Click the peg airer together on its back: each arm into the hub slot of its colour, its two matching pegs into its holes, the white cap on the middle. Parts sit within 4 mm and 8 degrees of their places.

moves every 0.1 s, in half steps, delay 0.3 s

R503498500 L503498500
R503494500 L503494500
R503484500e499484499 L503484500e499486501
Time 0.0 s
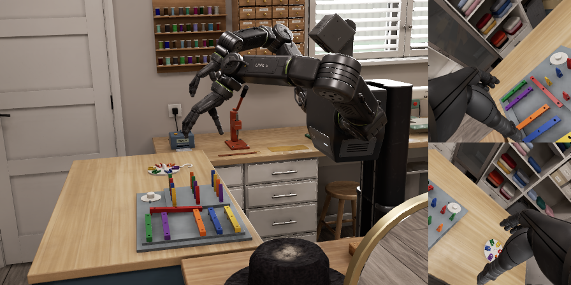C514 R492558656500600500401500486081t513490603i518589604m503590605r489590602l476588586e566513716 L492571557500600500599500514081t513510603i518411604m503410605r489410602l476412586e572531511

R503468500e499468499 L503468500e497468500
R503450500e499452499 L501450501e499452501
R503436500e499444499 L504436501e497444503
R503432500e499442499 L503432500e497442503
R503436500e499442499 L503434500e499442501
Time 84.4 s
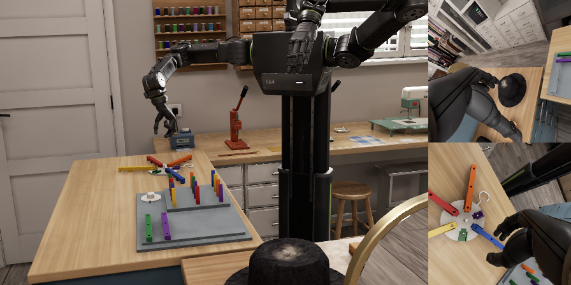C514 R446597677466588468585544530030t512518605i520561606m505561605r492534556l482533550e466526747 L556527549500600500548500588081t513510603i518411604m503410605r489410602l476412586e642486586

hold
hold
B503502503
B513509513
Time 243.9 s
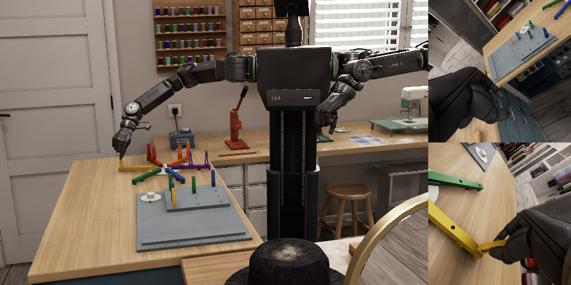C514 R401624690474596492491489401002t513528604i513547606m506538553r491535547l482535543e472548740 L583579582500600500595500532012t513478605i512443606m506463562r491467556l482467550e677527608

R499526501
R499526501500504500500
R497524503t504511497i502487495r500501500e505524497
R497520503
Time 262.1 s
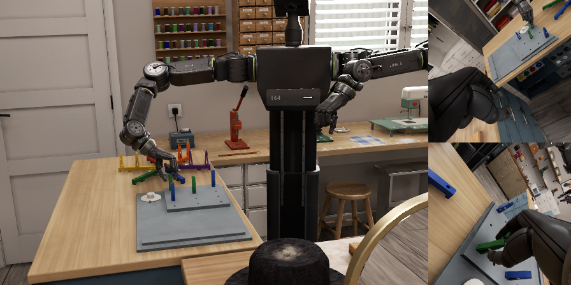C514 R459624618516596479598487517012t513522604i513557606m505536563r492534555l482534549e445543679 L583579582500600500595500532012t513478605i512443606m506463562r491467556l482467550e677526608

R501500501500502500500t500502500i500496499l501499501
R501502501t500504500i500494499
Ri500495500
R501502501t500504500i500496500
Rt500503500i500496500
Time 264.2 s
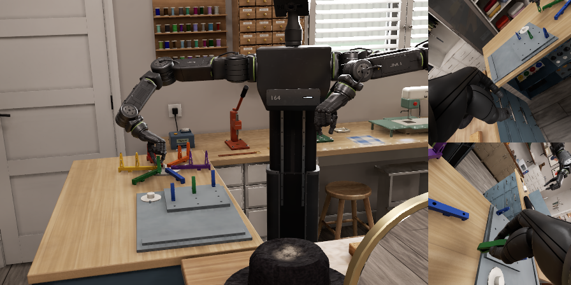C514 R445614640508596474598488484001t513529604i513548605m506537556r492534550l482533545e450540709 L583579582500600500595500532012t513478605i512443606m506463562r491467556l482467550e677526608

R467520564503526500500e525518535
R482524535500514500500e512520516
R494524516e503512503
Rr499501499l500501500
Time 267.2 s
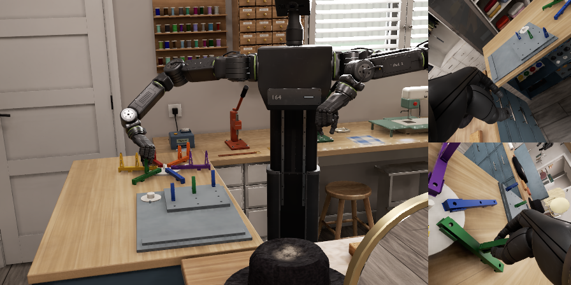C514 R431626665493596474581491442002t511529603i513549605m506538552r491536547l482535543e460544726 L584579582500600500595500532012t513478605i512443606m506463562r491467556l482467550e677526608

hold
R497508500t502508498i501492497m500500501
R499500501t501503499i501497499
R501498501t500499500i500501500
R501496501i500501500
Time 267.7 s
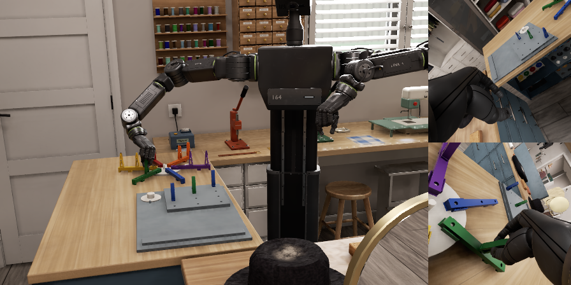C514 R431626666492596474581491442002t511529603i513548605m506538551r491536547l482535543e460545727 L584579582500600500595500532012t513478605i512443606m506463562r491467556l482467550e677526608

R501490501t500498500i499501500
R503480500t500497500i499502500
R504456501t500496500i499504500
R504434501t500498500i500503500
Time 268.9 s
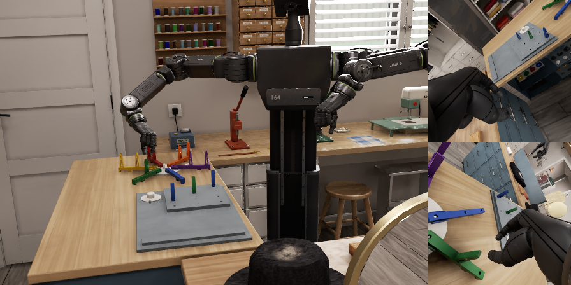C514 R436612660494597475585491448012t512522604i513556605m505537558r491534552l482533548e460538728 L583579582500600500595500532012t513478605i512443606m506463562r491467556l482467550e677526608

R611498376500448497500m500501501r500500502l501500501
R612498375497448497500m500501501
R611498376497448497500
R608498379497450497500r500500501
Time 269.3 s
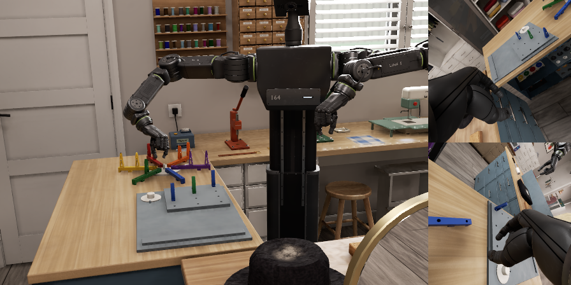C514 R451612641502597475595490472011t512522605i513556605m505536561r492534554l482533549e452539715 L583579582500600500595500532012t513478605i512443606m506463562r491467556l482467550e677526608

R600498391500454497500
R588500405500460497500
R566508430499472499500
R544516454499482499500
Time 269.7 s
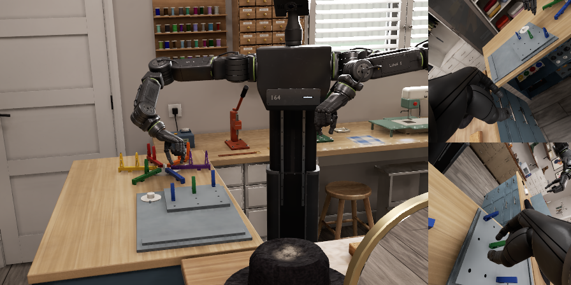C514 R466612624510596475599489496012t512522605i513556605m506536562r492534555l482533550e447540698 L583579582500600500595500532012t513478605i512443606m506463562r491467556l482467550e677526608

R524520479500490500500
R511520494
hold
hold
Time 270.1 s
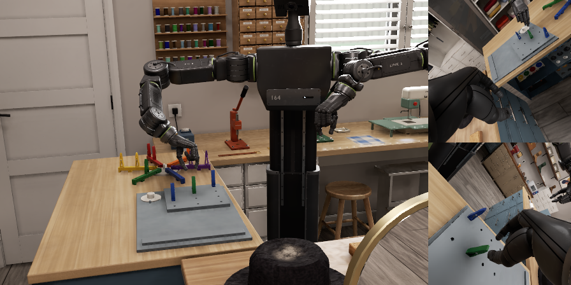C514 R478613610515596478598488515012t512522605i513556605m506536562r492533556l482533550e445541680 L583579582500600500595500532012t513478605i512443606m506463562r491467556l482467550e677526608

hold
R501500501
hold
hold
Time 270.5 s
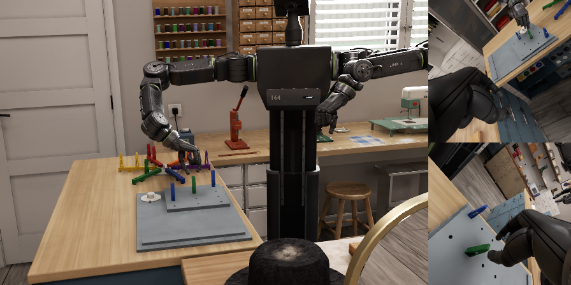C514 R479616609516596479598488517012t512522605i513556605m506536562r492533556l482533550e445542677 L583579582500600500595500532012t513478605i512443606m506463562r491467556l482467550e677526608

R501514501
R501530501
R501540501
R501540501
R501534501497502500500
R501526501
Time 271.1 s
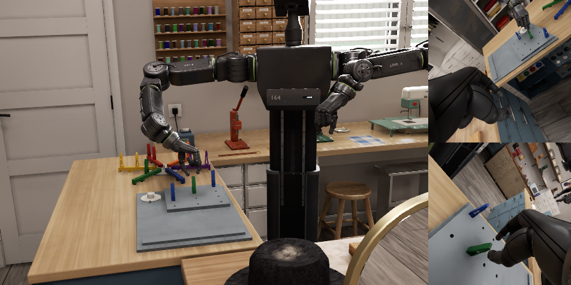C514 R479618609516596479598488517012t512522605i513556605m506536562r492533556l482533550e445542676 L583579582500600500595500532012t513478605i512443606m506463562r491467556l482467550e677526608

R503516503
R503508503500500500500
hold
R501500501
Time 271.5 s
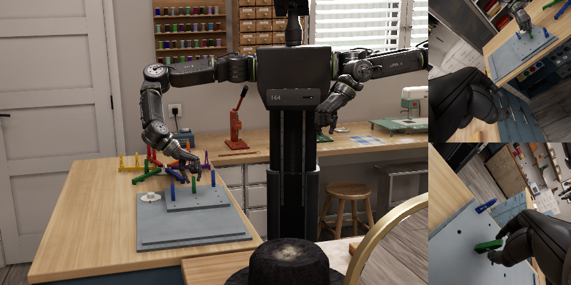C514 R479624609516596478598488517012t512522605i513556605m506536562r492533556l482533550e445544674 L583579582500600500595500532012t513478605i512443606m506463562r491467556l482467550e677526608

hold
hold
R500500503t500505500i500496500
hold
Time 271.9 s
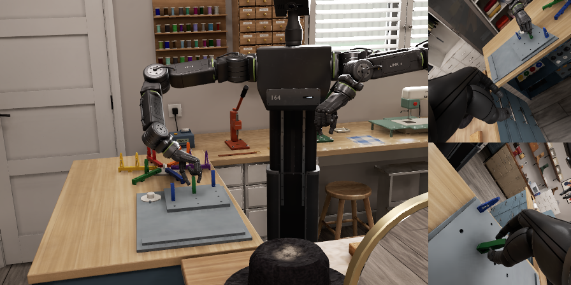C514 R479625609516596478598488517012t512522605i513556605m506536562r492533556l482533550e446545673 L583579582500600500595500532012t513478605i512443606m506463562r491467556l482467550e677526608

R500502503t500505500i500496500
Rt500505500i500496500
Rt500505500i500496500
R503498503t500505500i500496500
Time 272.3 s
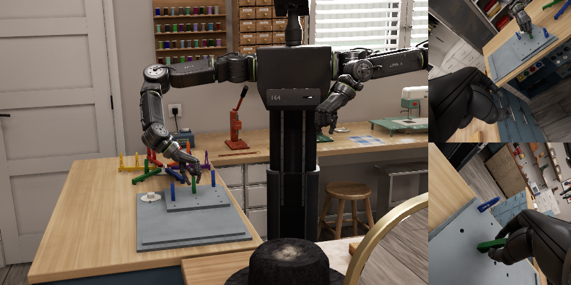C514 R479625609516596478598488517006t513526605i513553605m506536562r492533556l482533550e446545673 L583579582500600500595500532012t513478605i512443606m506463562r491467556l482467550e677526608

R503496503t500503499i500497499
R501494501t501507497i501493497m500500499r500501498l500500499
R501488501t501511496i502489496m500500497r500500497l500500498
R500478503i502489496
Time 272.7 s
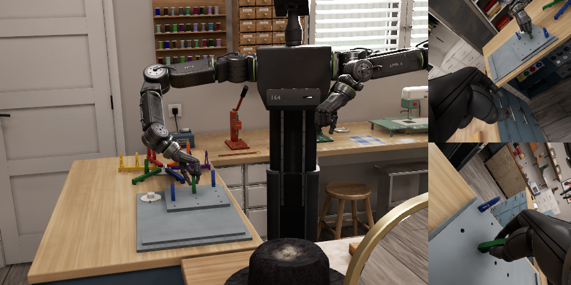C514 R479625609516596478598488517002t512529605i513551606m506537562r492533556l482533550e446545673 L583579582500600500595500532012t513478605i512443606m506463562r491467556l482467550e677526608

R496458507497504503500t501512496m500500497r500500498l501500498
R488442513495510503500m500500497r500500498l501500498
R469444529492520506500r500500498
R447456547492530506500m500500497r500500498l500500498
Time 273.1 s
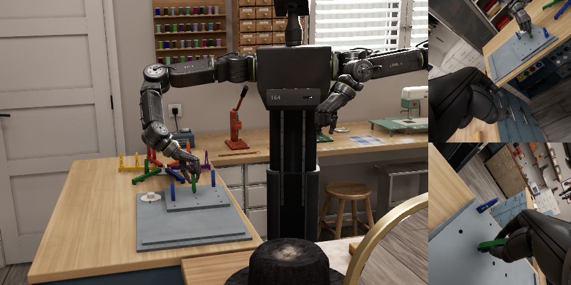C514 R479623609516596478598488517001t512530604i513550605m506537559r492534553l482533548e445544674 L583579582500600500595500532012t513478605i512443606m506463562r491467556l482467550e677526608

R419474567495538506500
R397488582497542503500t502511496m500500498r500500498l500500498e515486613
R380496591500544500500m500500498r500500498e520490607
R372498598501544499500e522494598
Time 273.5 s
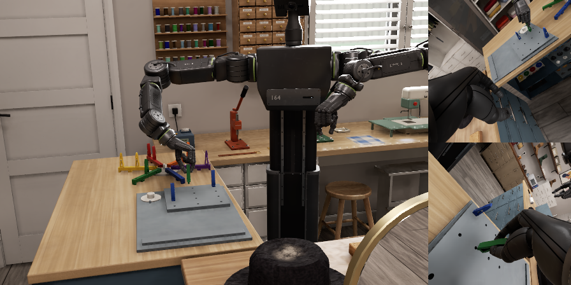C514 R473615613510596473599491506001t512530604i513550605m506537556r492534551l483533546e445541684 L583579582500600500595500532012t513478605i512443606m506463562r491467556l482467550e677526608

R369500601501544499500e526494588
R369500601503544500500m500501499r499501499l500501499e524498572
R371500599503544500500
R373498596503542500500
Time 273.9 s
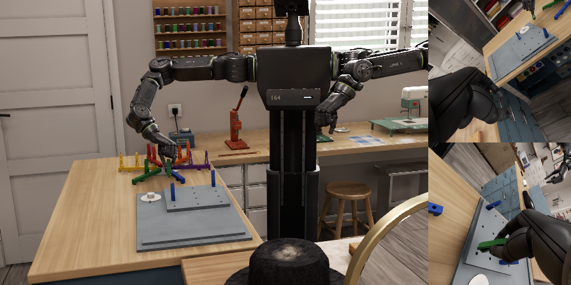C514 R454614627503596471598491482001t513530604i513550605m506537554r492533549l482533544e448539702 L583579582500600500595500532012t513478605i512443606m506463562r491467556l482467550e677526608

R387498587503538497500
R406502574503530497500
R435512552501520496500r500501499l500501499
R458520532501510496500
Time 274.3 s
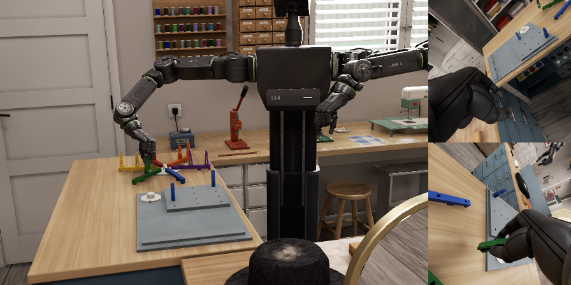C514 R434614643497596472591491459001t513530604i513550605m506538553r491534548l482534543e451539713 L583579582500600500595500532012t513478605i512443606m506463562r491467556l482467550e677526608

R480524517
R492522509
hold
hold
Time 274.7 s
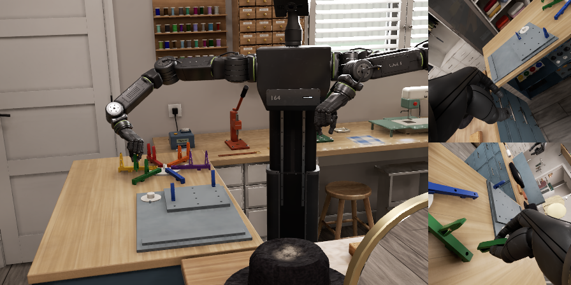C514 R423617652497596473585488449001t513530604i513550605m506538553r491535547l482535543e452540714 L583579582500600500595500532012t513478605i512443606m506463562r491467556l482467550e677526608

hold
hold
R503500500500502503500
R503506500502504504500
R503524500
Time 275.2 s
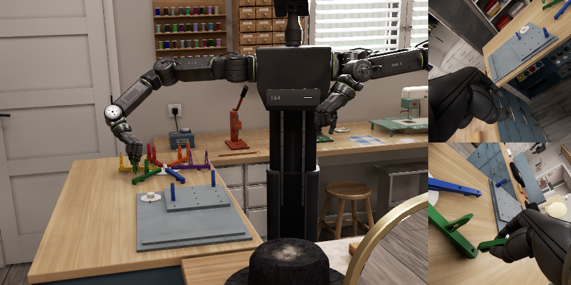C514 R422619652497596473585488449001t513530604i513550605m506538553r492535547l482535543e451541712 L583579582500600500595500532012t513478605i512443606m506463562r491467556l482467550e677526608

R503540500
R503534500
R501516501
hold
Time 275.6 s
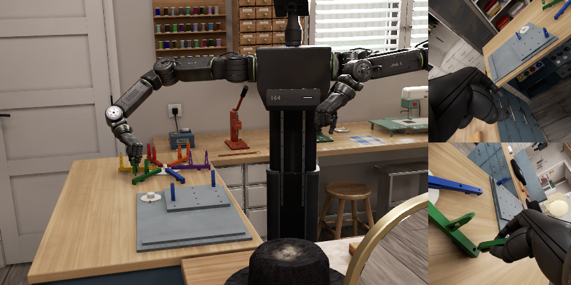C514 R422622652495596474585490448001t513530604i513550605m506538553r492535547l482535543e451541711 L583579582500600500595500532012t513478605i512443606m506463562r491467556l482467550e677526608

hold
hold
R500504503499504499500
R501506501497508500500
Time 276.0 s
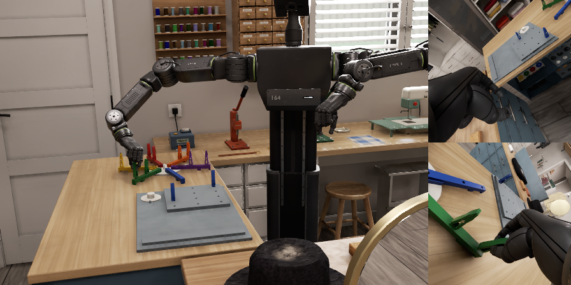C514 R422624652495596474585490448001t512531604i513550605m506538553r492535547l482535543e450542710 L583579582500600500595500532012t513478605i512443606m506463562r491467556l482467550e677526608

R500510503497508500500
R500514503499508501500
R500520503500506500500
R499524501t504509497r500501500
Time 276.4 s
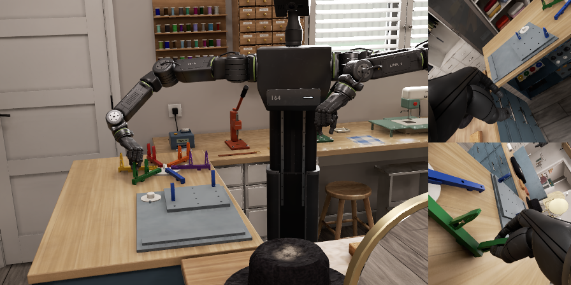C514 R422624652495596473583490446001t512531604i513550605m506538553r492535547l482535543e451542711 L583579582500600500595500532012t513478605i512443606m506463562r491467556l482467550e677526608

R499526501500504500500
R497526503t502509497i502488496
hold
R497520503
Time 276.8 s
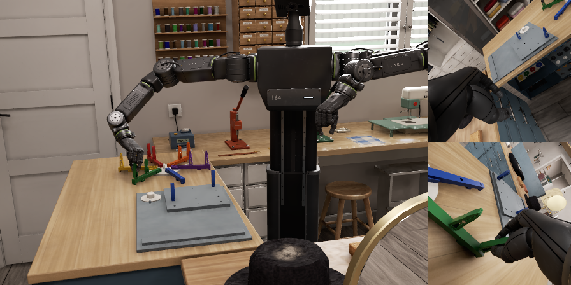C514 R422626652494596473582489443000t512532603i513551605m506538553r492536547l482535543e451542711 L584579582500600500595500532012t513478605i512443606m506463562r491467556l482467550e677526608

hold
hold
R499510501t502507498i501491497
R501502501t501503499i501497499m500500501
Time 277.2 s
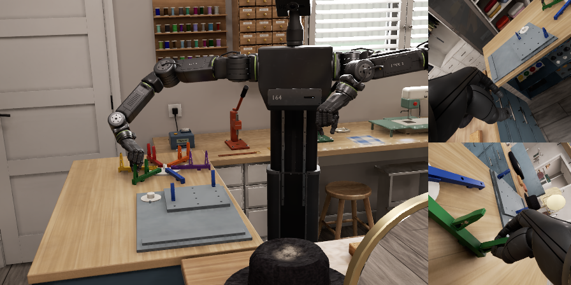C514 R422626652493596472581489442001t511531603i513551605m506538552r492536547l482535543e451543710 L584579582500600500595500532012t513478605i512443606m506463562r491467556l482467550e677526608

R503500500t500499500i500501500
R503498500t500499500i500501500
R501490501t500498500i500502500
R501478501t500498500i500502500
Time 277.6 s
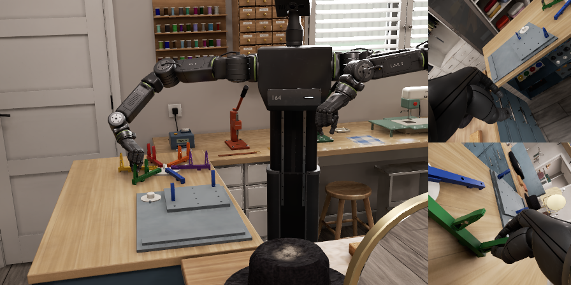C514 R422626652493596473581489442002t511530603i513552605m506538552r492536547l482535543e451543711 L584579582500600500595500532012t513478605i512443606m506463562r491467556l482467550e677526608

R504454501t500497500i500503500
R504430501t501496500m500499502r500500501l500500501
R513424501500498500500t501496501m500499505r500500503l500499503
R524432494501494499500t501496501m500498506r500499503l501498506
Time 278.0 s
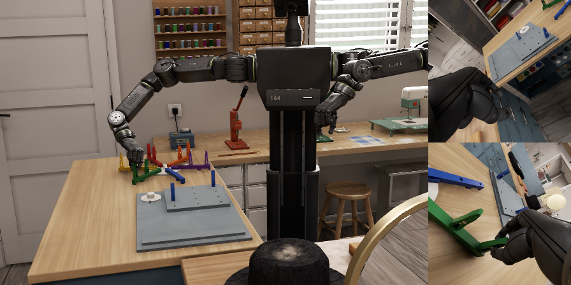C514 R422625652493596473581489442005t511528603i513554605m506538553r492536547l482535543e451542712 L583579582500600500595500532012t513478605i512443606m506463562r491467556l482467550e677526608

R552454484501484499500t501497501i499501500m499499506r500498505
R578474473501476499500m499500502r500500503l500500503
R611490460503464497500m500500502r500501503l500500502
R635496452504458496500m500500502r500500502
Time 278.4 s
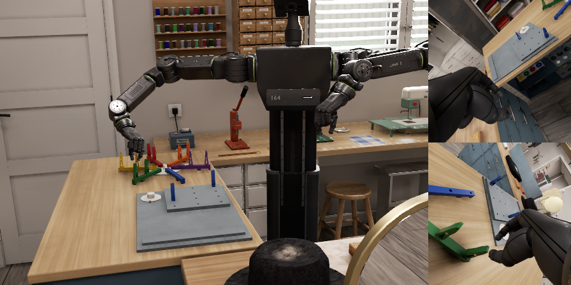C514 R425613651494596473582490444010t512523604i513556605m506536559r492535551l482533548e454538718 L583579582500600500595500532012t513478605i512443606m506463562r491467556l482467550e677526608

R653498446504452496500m500500502
R660498445504450496500m500500502l500500501
R664498443504448496500r500499501
R664498443505448497500
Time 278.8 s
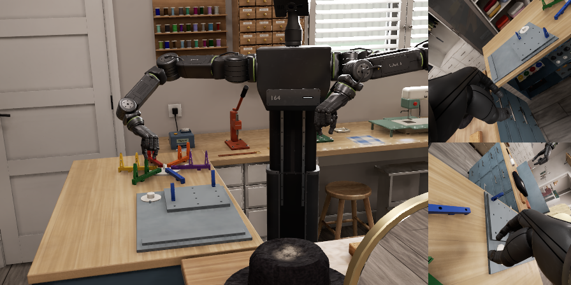C514 R441612644500597475591489459011t512522605i512557605m505536561r492535554l482533549e454537718 L583579582500600500595500532012t513478605i512443606m506463562r491467556l482467550e677526608

R663498442504448498500
R661498443504450498500r500500501
R649498448504454498500
R631500456503460497500
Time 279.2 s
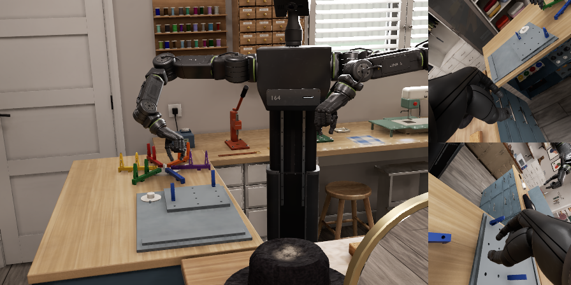C514 R466612635508597479598489486011t512522605i512557605m505536562r492534555l482533550e451536711 L583579582500600500595500532012t513478605i512443606m506463562r491467556l482467550e677526608

R599508468503470497500
R568516478501480499500
R538522488
R518520498
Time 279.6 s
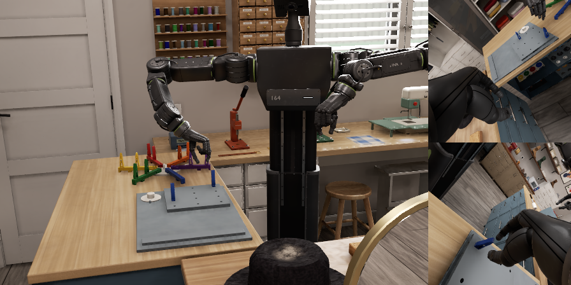C514 R489612626513598484599489510011t512522605i512557605m505536562r492534556l482533550e446539695 L583579582500600500595500532012t513478605i512443606m506463562r491467556l482467550e677526608

R507514501
hold
hold
hold
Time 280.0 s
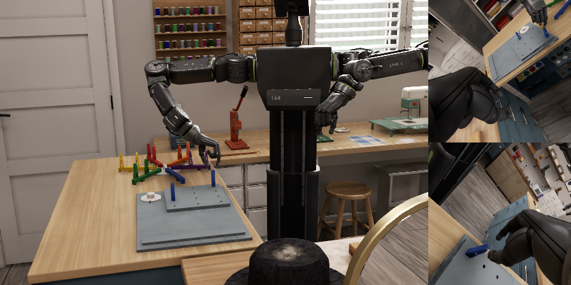C514 R496615624514598485598488517011t512522605i512557605m505536562r492534556l482533550e445542687 L583579582500600500595500532012t513478605i512443606m506463562r491467556l482467550e677526608

hold
R500516503
R500530503
R500542503
R501540501
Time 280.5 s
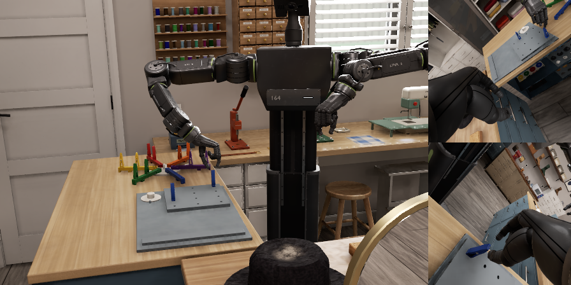C514 R496616624514598485598488516011t512522605i512557605m505536562r492534556l482533550e445542686 L583579582500600500595500532012t513478605i512443606m506463562r491467556l482467550e677526608

R500534503500500500500
R500526503
R501516501
hold
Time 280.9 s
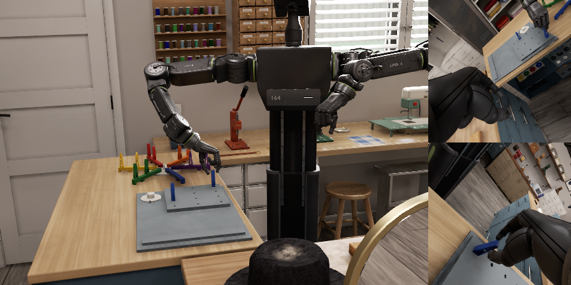C514 R496622624515598485598488516011t512522605i512557605m505536562r492534556l482533550e445543684 L583579582500600500595500532012t513478605i512443606m506463562r491467556l482467550e677526608

hold
hold
hold
R500500503t500506500i500496500
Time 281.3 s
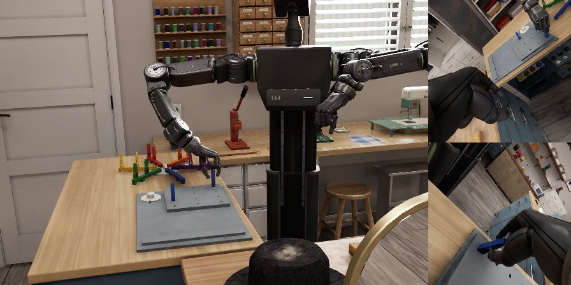C514 R496625624515598485598488517011t512522605i512557605m505536562r492534556l482533550e445544682 L583579582500600500595500532012t513478605i512443606m506463562r491467556l482467550e677526608

R502502504
Ri501495500
R501502501t501505500i501495500
R501500501t500505500i500496500
Rt500503500i500497500
R501496501t500504498i500496498r500500499
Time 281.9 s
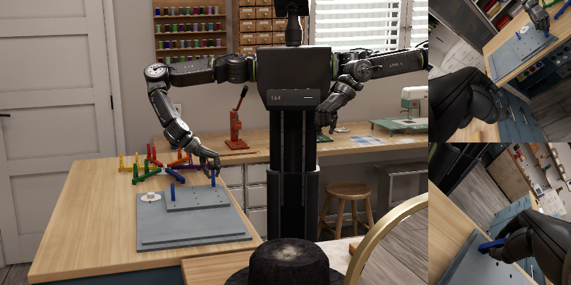C514 R496625624515598485598488517004t512528605i513552605m505536562r492534556l482533550e445544682 L583579582500600500595500532012t513478605i512443606m506463562r491467556l482467550e677526608

R501494501t501508497i501491497m500500498r500500498l500500498
R501486501t502512495i502488495m500500497r500500497l501500498
R500474503i502489496
R493454510500498500500m500500497r500500498l501501498
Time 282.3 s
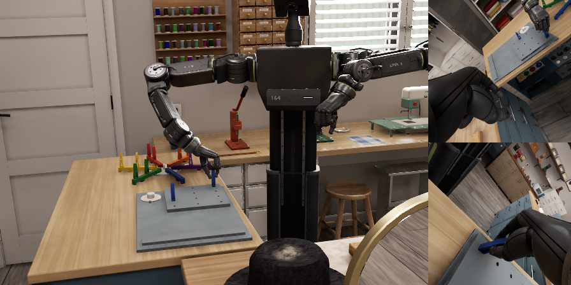C514 R496625624515598485598488517002t512529605i513551606m505536562r492534556l482533550e445544682 L583579582500600500595500532012t513478605i512443606m506463562r491467556l482467550e677526608

R484440521500496500500t501512496m500500497r500500498
R461444546500490500500r500500498l500500498
R437462570500484500500m500500497r500500498l500500498
R410480597500478500500
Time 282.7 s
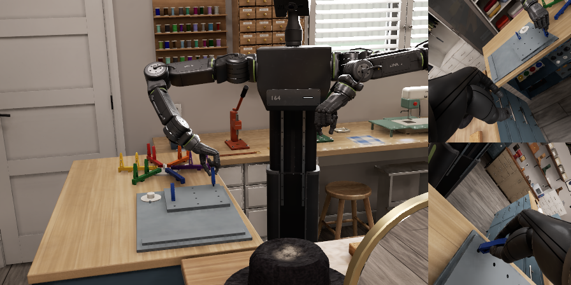C514 R495622624515598485598488517000t513530604i513550605m506536559r492534553l483533548e445543684 L583579582500600500595500532012t513478605i512443606m506463562r491467556l482467550e677526608

R390492616500472500500m500500497r500500498l500500498e518480591 Le499498499
R379498628500470500500e523478588
R377500631501470499500e522472574
R386502624503472500500m500501499r500501498l500501499e517458544
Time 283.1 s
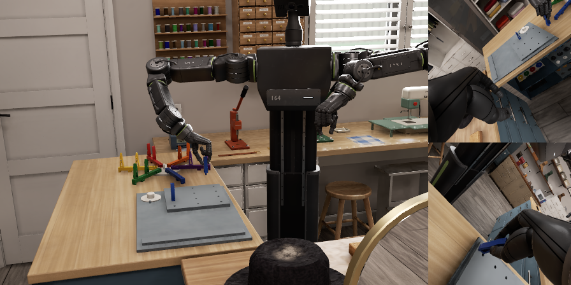C514 R485614636516598486596488525000t512530604i513550605m506536555r492534550l482534545e447538699 L583579582500600500595500532012t513478605i512443606m506463562r491467556l482467550e677526608

R398502610501474501500e511454523
R424510582503480503500e504460504
R449518557501486501500e498476487
R473524530501492501500r499501499l500501499
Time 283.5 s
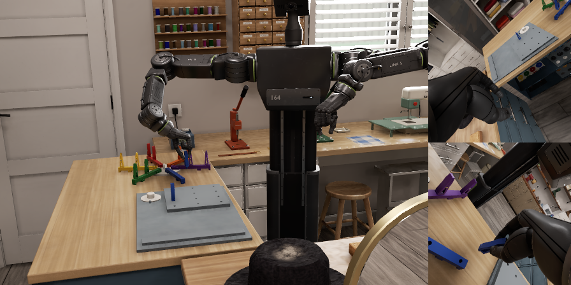C514 R466614656519598488591487540001t512530604i513550605m506537553r492534548l482534544e450532709 L583579582500600500595500532012t513478605i512443606m506463562r491467556l482467550e677526608

R489524515
R497516506
hold
hold
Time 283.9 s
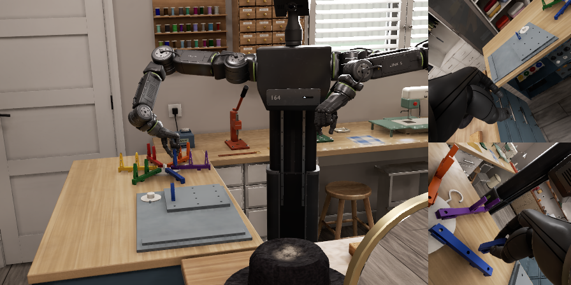C514 R458617664519598490588487546001t512530604i513550605m506537553r492535547l482535543e450529708 L583579582500600500595500532012t513478605i512443606m506463562r491467556l482467550e677526608

hold
hold
R503500503500502506500
R504504501500506508500
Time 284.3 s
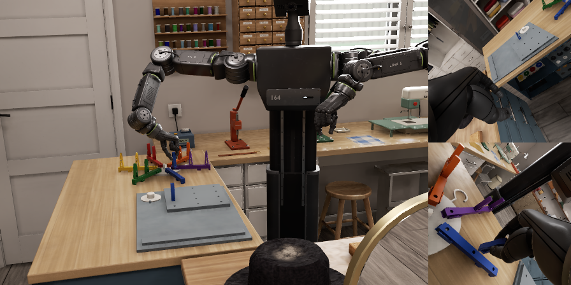C514 R457619665519598490587488547001t512530604i513550605m506537553r491535547l482535543e449530707 L583579582500600500595500532012t513478605i512443606m506463562r491467556l482467550e677526608

R503524503
R503540503
hold
hold
R501502501
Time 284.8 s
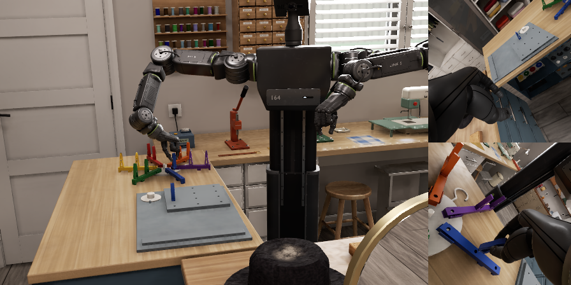C514 R458621665515598490589490545001t512530604i513550605m506537553r491535547l482535543e450529707 L583579582500600500595500532012t513478605i512443606m506463562r491467556l482467550e677526608

hold
hold
hold
R500502503494504497500
